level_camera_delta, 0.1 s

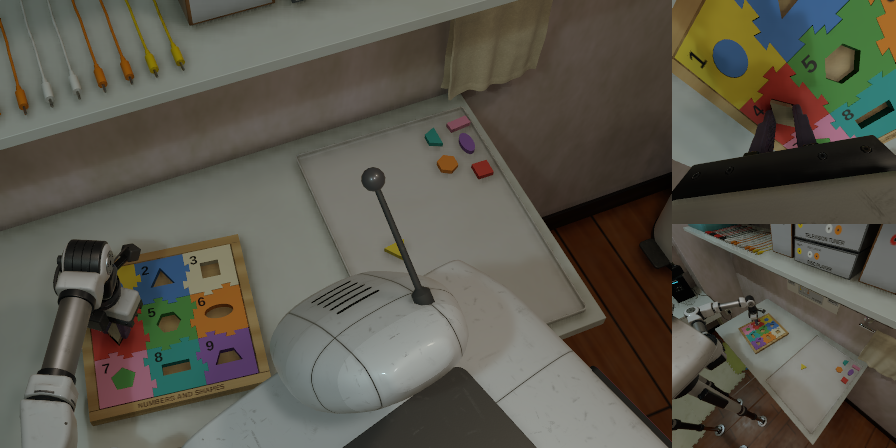R -375 1386 721, -1 100 1, 96 1 -27, 25. Base. Camera 1426, 0 83 56, 100 -1 0

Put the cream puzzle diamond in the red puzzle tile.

R500502500500500500499 B500500500
